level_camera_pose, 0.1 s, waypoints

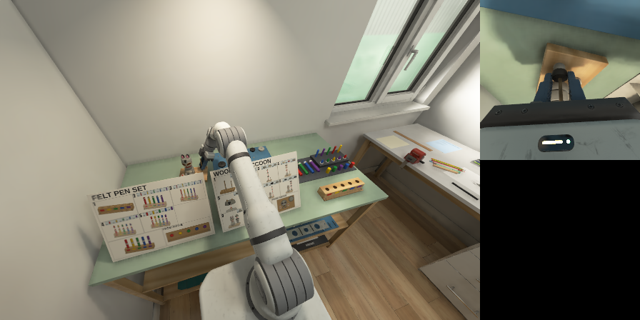R -234 699 704, -40 89 -23, 50 0 -87, 26. Base. Camera 755, 0 68 73, 100 0 0
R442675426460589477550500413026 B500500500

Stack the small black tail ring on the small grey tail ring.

R442675426460589477550499413035
